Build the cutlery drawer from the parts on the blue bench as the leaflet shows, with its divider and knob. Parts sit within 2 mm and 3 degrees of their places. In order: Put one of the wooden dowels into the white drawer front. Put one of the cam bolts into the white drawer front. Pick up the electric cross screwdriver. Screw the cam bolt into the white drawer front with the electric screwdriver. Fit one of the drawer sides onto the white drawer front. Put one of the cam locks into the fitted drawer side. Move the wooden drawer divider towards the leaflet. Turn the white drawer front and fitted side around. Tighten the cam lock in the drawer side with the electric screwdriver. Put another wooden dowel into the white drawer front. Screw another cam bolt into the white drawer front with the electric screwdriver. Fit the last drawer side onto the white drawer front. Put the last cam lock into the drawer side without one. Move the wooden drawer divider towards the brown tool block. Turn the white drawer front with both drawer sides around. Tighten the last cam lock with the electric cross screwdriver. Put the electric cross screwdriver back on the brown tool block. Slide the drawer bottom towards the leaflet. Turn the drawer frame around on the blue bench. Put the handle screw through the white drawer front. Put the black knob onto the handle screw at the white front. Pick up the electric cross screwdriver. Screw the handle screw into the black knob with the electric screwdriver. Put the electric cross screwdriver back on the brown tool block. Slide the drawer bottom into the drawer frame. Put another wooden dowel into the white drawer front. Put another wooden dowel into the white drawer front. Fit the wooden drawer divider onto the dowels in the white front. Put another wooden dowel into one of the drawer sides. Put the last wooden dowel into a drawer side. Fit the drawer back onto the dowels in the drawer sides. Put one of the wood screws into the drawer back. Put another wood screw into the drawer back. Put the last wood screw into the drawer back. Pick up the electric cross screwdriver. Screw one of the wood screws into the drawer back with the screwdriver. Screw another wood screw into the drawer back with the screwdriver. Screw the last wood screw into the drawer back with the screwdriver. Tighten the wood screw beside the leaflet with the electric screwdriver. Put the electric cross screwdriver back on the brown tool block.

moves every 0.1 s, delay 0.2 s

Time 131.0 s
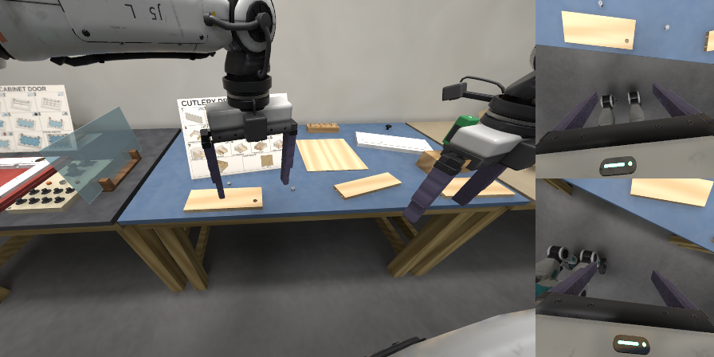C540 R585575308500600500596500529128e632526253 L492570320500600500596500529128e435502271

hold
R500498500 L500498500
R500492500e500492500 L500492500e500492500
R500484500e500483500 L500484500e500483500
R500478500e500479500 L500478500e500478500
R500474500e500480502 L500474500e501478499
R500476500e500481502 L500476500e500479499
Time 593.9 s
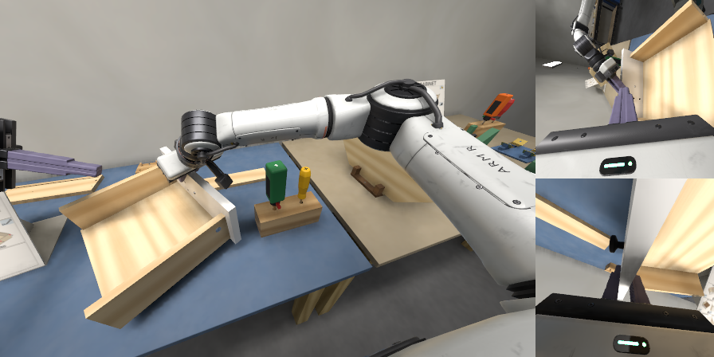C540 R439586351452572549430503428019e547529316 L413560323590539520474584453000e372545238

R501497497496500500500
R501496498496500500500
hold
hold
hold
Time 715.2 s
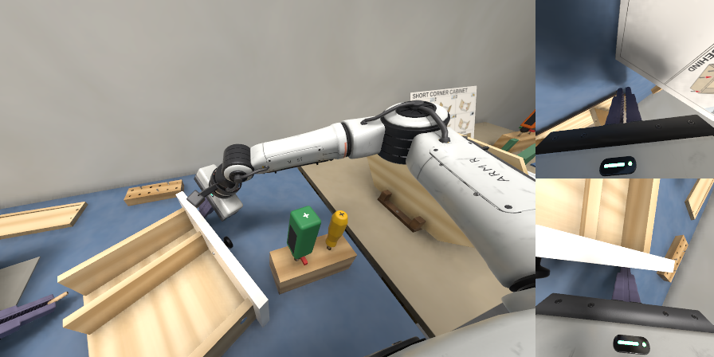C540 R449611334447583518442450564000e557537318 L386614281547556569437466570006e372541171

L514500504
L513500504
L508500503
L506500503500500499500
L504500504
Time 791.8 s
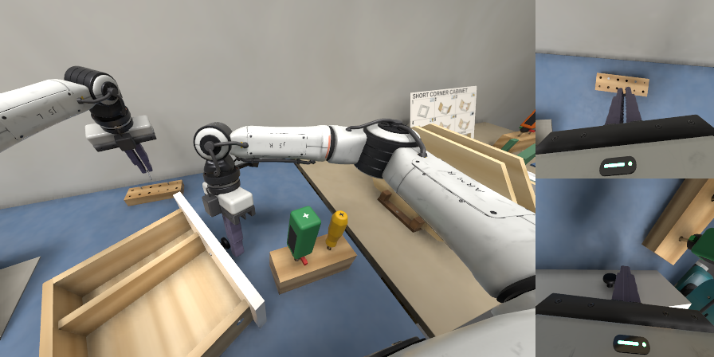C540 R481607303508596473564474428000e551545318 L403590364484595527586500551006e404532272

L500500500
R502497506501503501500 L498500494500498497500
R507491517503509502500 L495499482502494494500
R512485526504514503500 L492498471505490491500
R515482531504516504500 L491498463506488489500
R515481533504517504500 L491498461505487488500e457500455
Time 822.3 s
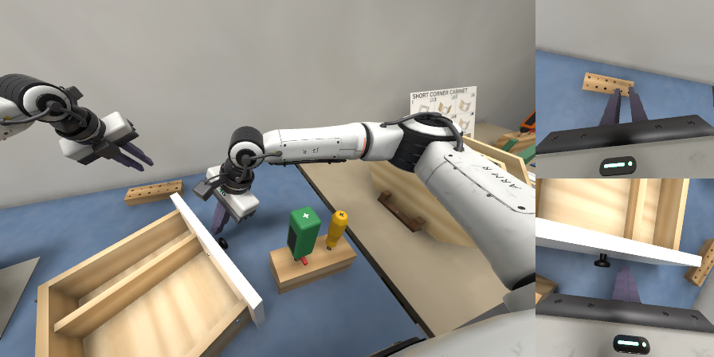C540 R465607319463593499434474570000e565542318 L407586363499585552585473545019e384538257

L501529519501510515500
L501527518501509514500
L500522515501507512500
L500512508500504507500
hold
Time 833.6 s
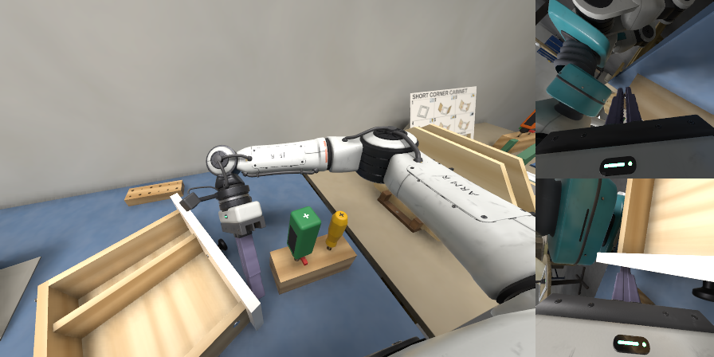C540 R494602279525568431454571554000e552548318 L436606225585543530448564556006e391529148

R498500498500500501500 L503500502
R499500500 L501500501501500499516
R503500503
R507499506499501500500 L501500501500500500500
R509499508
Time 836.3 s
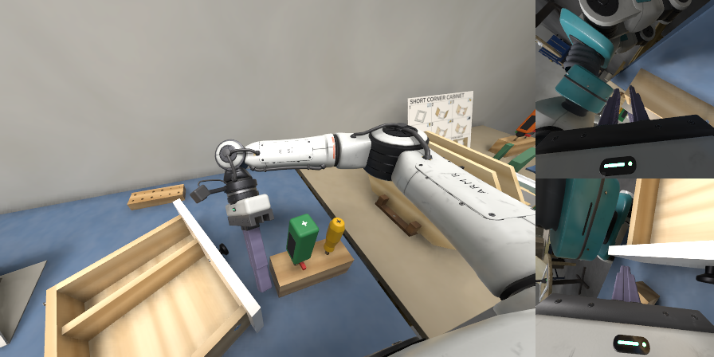C540 R497600282524568431454571553000e555545318 L430602221585543530448564557022e394526146

R500482500e500481500 L500483500e499482501
R500483500e500483500 L500483500e500483500
R500484500e500484500 L500483500e500483500
R500483500e500484500 L500483500e500483500
R500487500e500485500 L500487500e498485501
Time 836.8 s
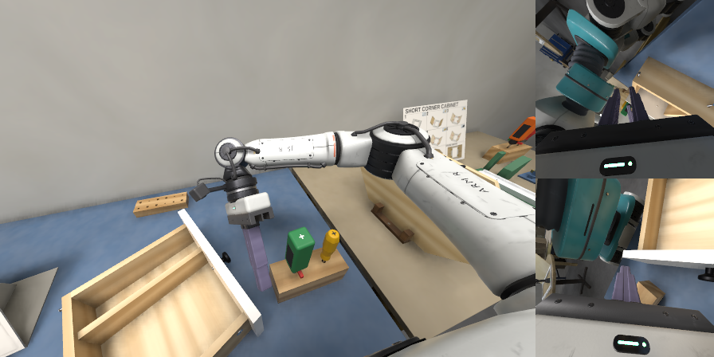C540 R497600282524568431454571553000e555545318 L430602221585543530448564557022e394526146

R500494500e499490500 L500494500e496490502
R500499500
hold
hold
hold
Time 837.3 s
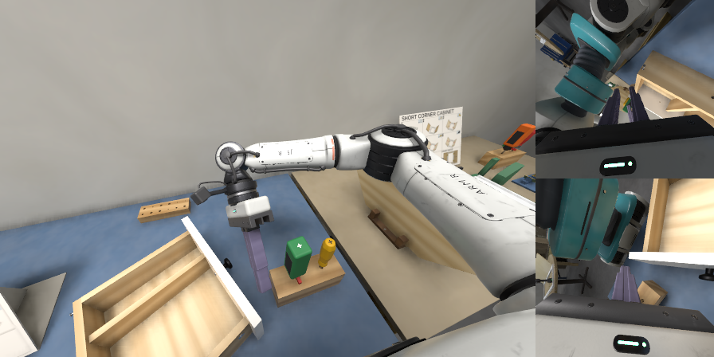C540 R497602282524568431454571553000e555547318 L430604221585543530448564557022e393528146

hold
L500500502
L499502506499500501500
L497505513498501502500
L496508521498502502500
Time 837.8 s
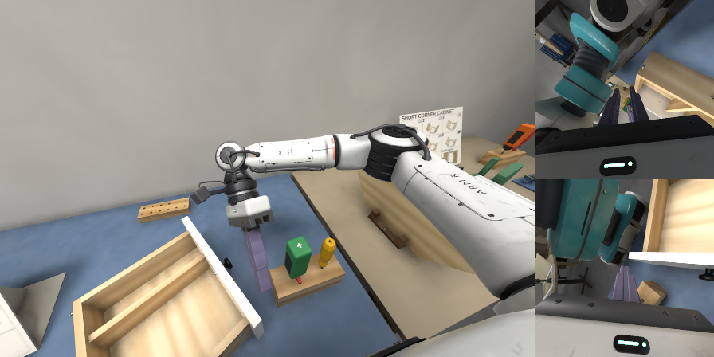C540 R497602282524568431454571553000e555547318 L429604223585543530448564556022e392529147

L497509529498501503500
L499509536498501504500e473509529
L503509542498501504500e471510534
L508507548e472514537
L513504552500500502500e474517540
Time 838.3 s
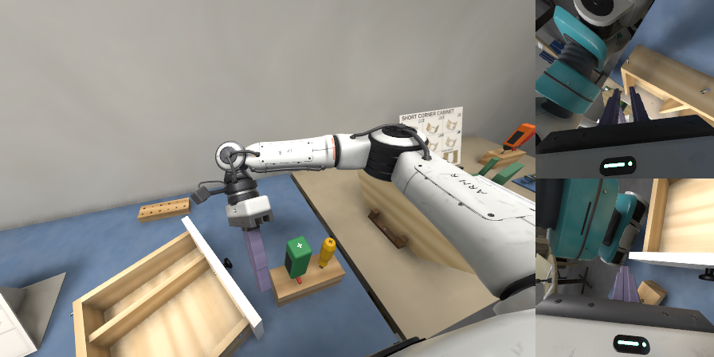C540 R497602282524568431454571553000e555547318 L429609240583549525446563556022e379534161

L518501553501499501500
L522497552502498499500
L525493549503498498500
L526490544503498497500
L525489537503497496500
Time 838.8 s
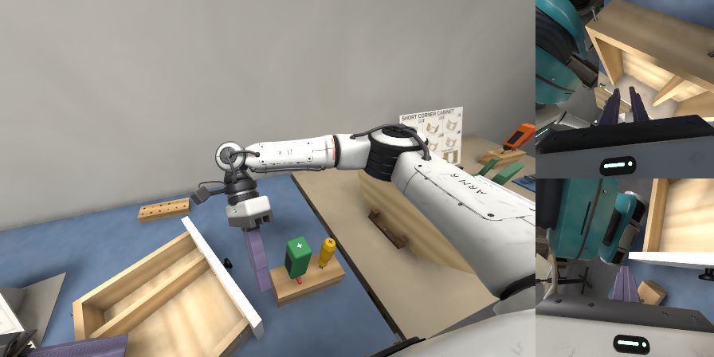C540 R497602282524568431454571553000e555547318 L440609267584548526446563556022e367544184

L521489529502498497500
L515491519502498498500
L508495510501499498500
L503498503
hold
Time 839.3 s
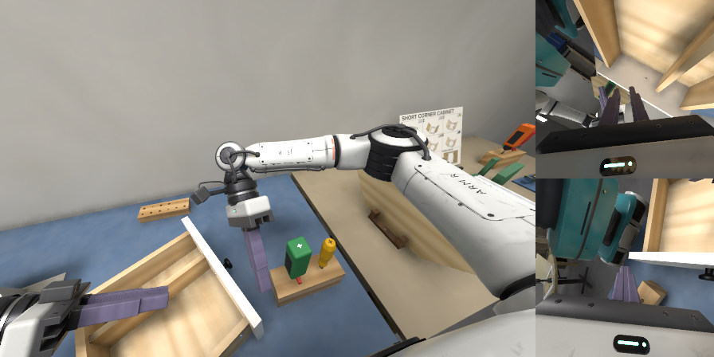C540 R497602282524568431454571553000e555547318 L450604281585543529448564557022e365549196

L500500500
hold
R500497500
R501484500e501483501
R504471501e504472500
R512465502e511468499
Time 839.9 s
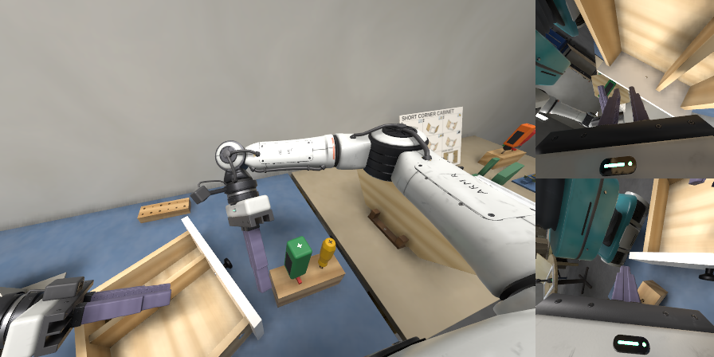C540 R498599282524568431454571553000e555544318 L450604281586543529449564557022e365549197

R524467503e524470497
R539479505e538482496
R551494506
R555500508
R555500508
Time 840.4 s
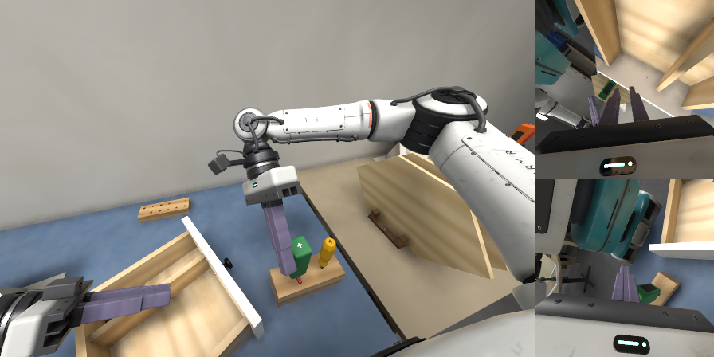C540 R514586284523568431453570554000e572532316 L450604281586543529449564557022e365549197

R554500508e545496484
R555501507e544493480
R555501507e541495478
R553500507e536494477
R543500507e528495480
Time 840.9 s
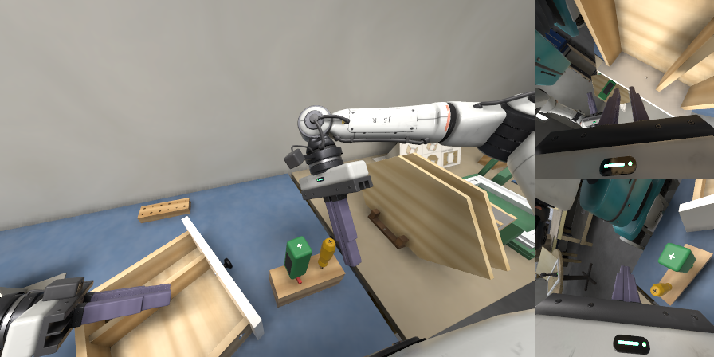C540 R544586287523568431453570554000e598531306 L450604281586543529449564557022e365549197

R531500505e519501486
R516500503
hold
hold
hold
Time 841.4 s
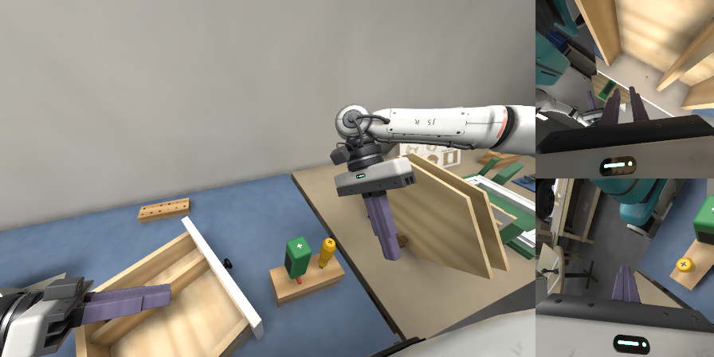C540 R558586289523568431453571553000e607530299 L450604281586543529449564557022e365549197

hold
Le501505496
hold
hold
Le501505498
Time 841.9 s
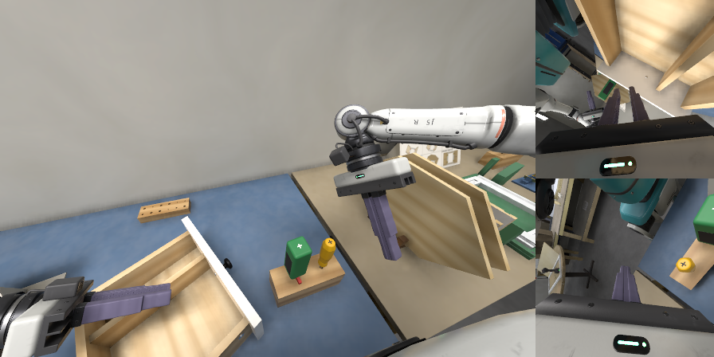C540 R558586289524568431454571553000e607530299 L450604281586543529449564557022e365551196

hold
R500500500 Le501506496
L505498501502500502540
L516495503505503505540
L527489508509506508540
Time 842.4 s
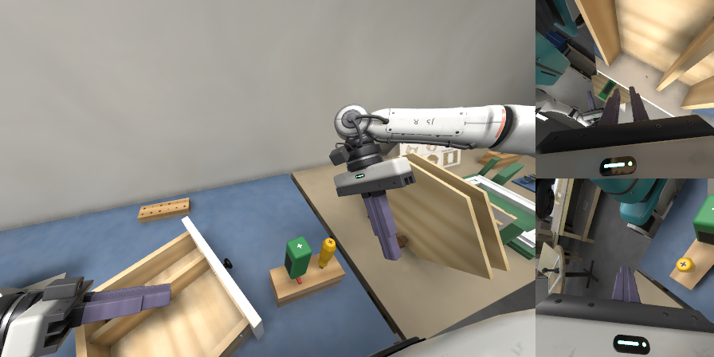C540 R558586289524568431454571553000e607530299 L451604281585543530448563557022e366553195

L534487509511507510535
L538486509512507511500
L539485509512508511500
L537486510512508511500
L531488509510507510500
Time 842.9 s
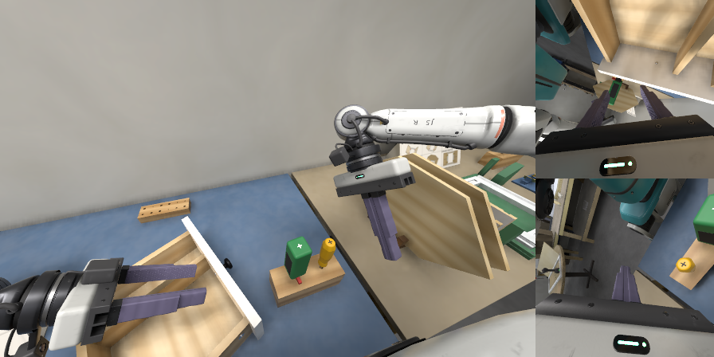C540 R558586289524568431454571553000e607530299 L470597286580553528447540575072e366559210

L522491506513510509500
L511496502524518511500
L502499500534525513500
L500500499537528513500
L500500500537529514500
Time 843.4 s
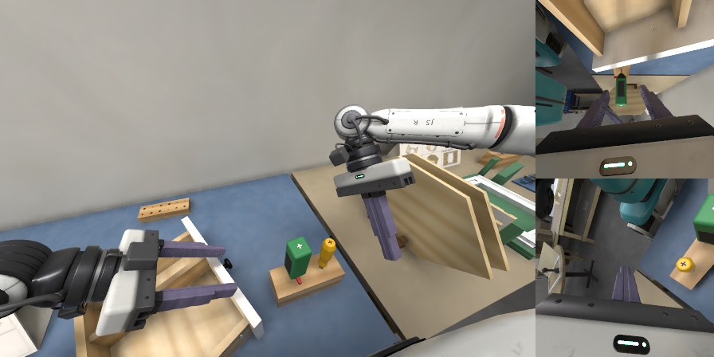C540 R558586289524568431454571553000e607530299 L480593288576558528468496595072e369562223

L500500501538529514500
L500500500538529514500
L500500499537529514500
L500500500537529514500
L500501500538528514500
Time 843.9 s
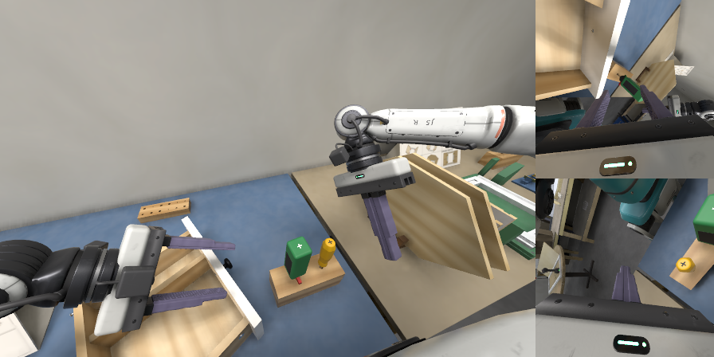C540 R558586289524568431454571553000e607530299 L480593288577558527527432568072e369563223

L500500500538528514500
L500500500538529514500e499498501
L500500500537529514500
L499500500537528514500
L500500500537528514500
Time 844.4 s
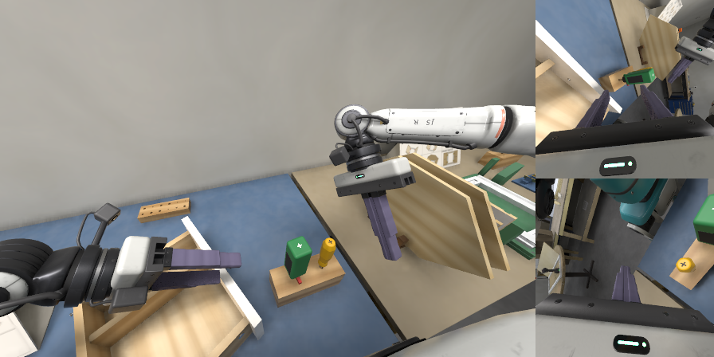C540 R558586289524568431454571553000e607530299 L480593288577558527563423485072e369563223

L500500500535527513500
L502500500531523513500
L510502502522516510500e503495514
L517504505512510507500e507496525
L524506507507507507500e512501534
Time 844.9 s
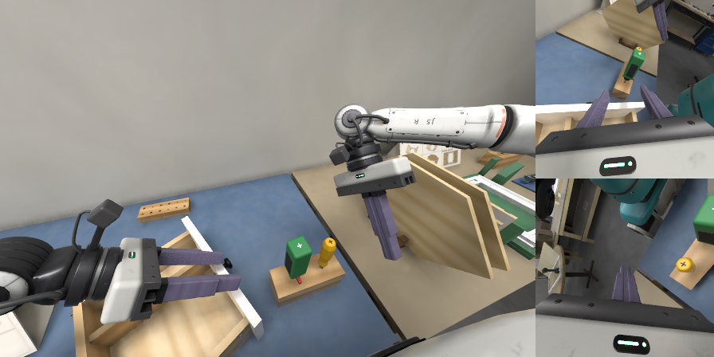C540 R558586289524568431454571553000e607530299 L482594288576559527554466423072e370564226

L532507508508508509500
L537508509510509510500
L539508510510510511500
L536507509509510510500
L530506507507508508500
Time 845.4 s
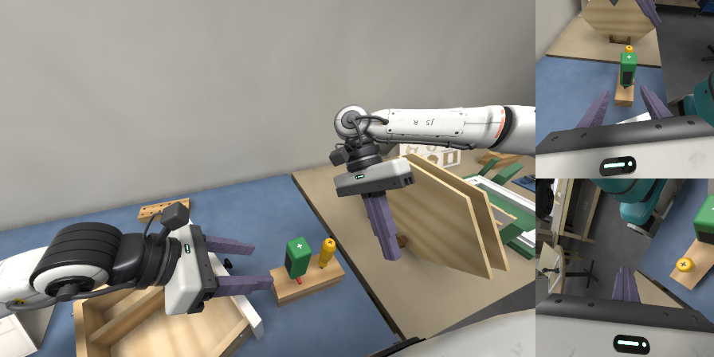C540 R558586289524568431454571553000e607530299 L499598293570567525543489410072e383566250

L521504505505505506500
L509501502
L502501500501501500500
hold
L499500500500500500500
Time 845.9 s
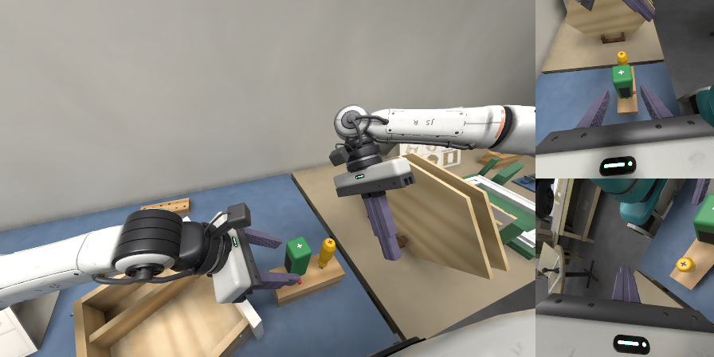C540 R558586289524568431454571553000e607530299 L509600295566571525535500406072e393565261

hold
hold
hold
L508508503
L516517507
L519521508
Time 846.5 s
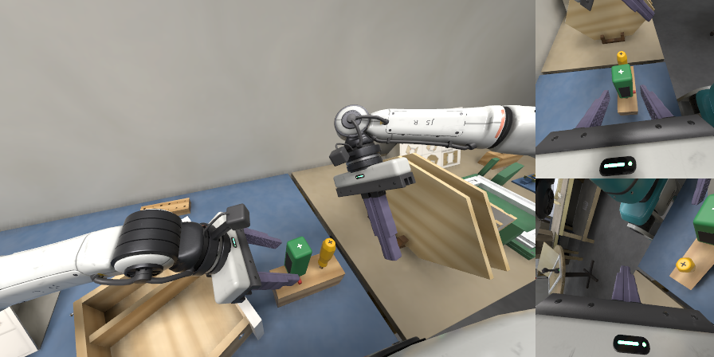C540 R558586289524568431454571553000e607530299 L510601296566571525535500406072e394566261

L518520508500499499500
L514515506
L509509504
L504504502
hold
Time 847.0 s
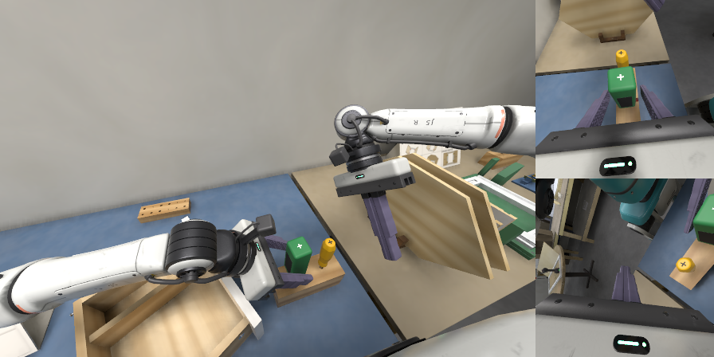C540 R558586289524568431454571553000e607530299 L518610299566571525536500407072e401572265

hold
L500500500500500500460
L500500500500500500460
L500500500500500500460
L500500500500500500460
L500500500500500500460
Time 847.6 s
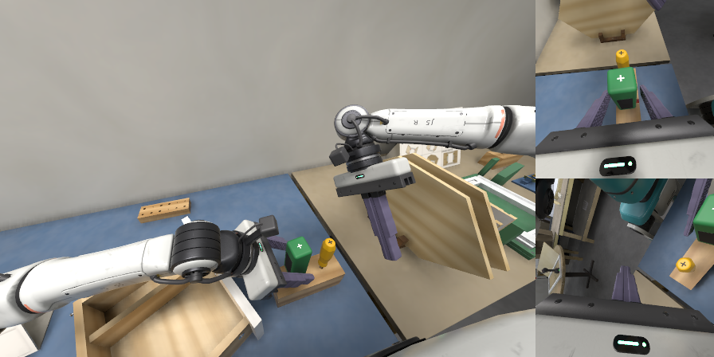C540 R558586289524568431454571553000e607530299 L519611299566571525536500407049e402572265

L500500500500500500490
L500500500500500500490
L500500500500500500490
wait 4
L500487500
L500474500
L500464500
L500462500
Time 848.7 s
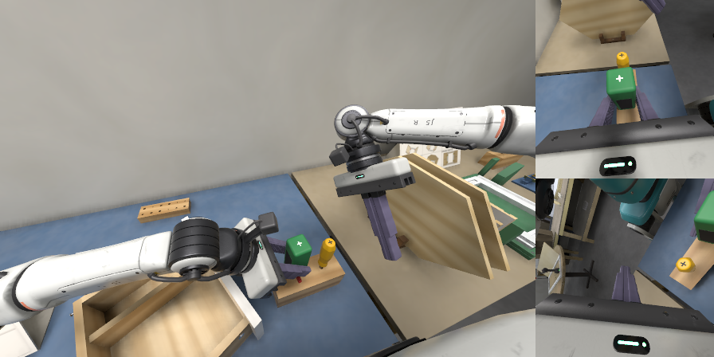C540 R558586289524568431454571553000e607530299 L519605299566571525536500407042e402569266

L500465500
L501472500
L501483500
L500494500
hold
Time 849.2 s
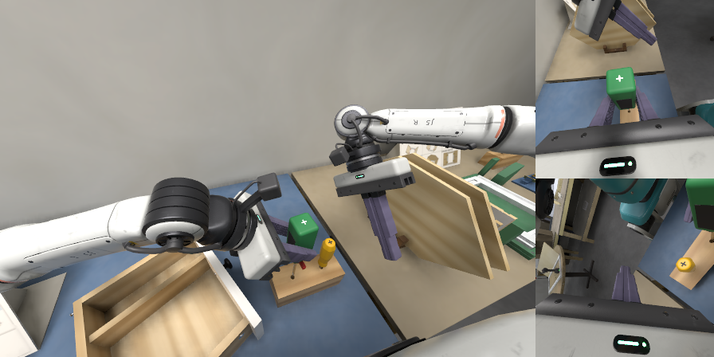C540 R558586289524568431454571553000e607530299 L519590299566571525536500407042e402560270

hold
hold
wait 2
R491501510502500503500 L488493496497497499500
R481501521503501506500e486489508 L475486492494493497500
R471501530504501508500 L463481489492489496500
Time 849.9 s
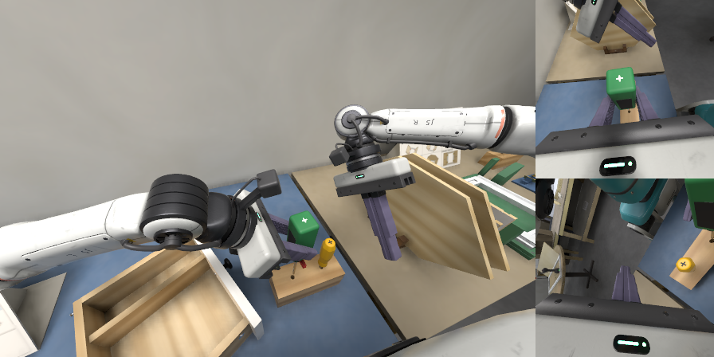C540 R556587291523569431452569554000e605530300 L517589298566571525537498407042e400560269

R465501536505501510500 L456478487490487495500
R464502538506501512500 L454476486489487495500
R463502538506501512500 L454476485488487495500
R460505535506501512500 L454476485488487495500
R457510531507502512500 L453476486488487495500
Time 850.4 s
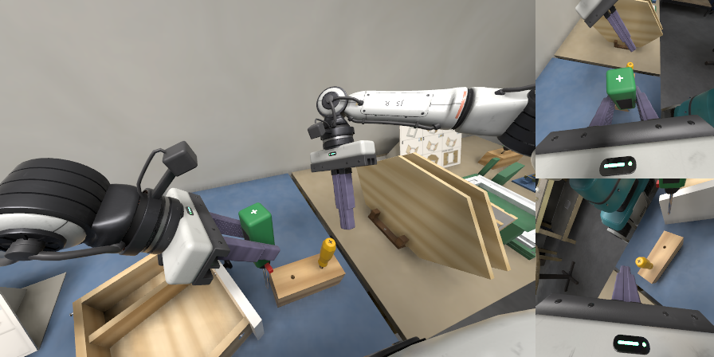C540 R539587310508578438442554561000e593527307 L494576292566570528557477421042e381555252

R455516523508502511500 L454476486489487495500
R453520516508501511500e480505509 L454476485489486495500
R451522511508501512500e483505507 L453476485489486495500
R451524509508501512500e485513507 L453476486489487494500
R452524508507501511500e484516507 L454477486488487494500
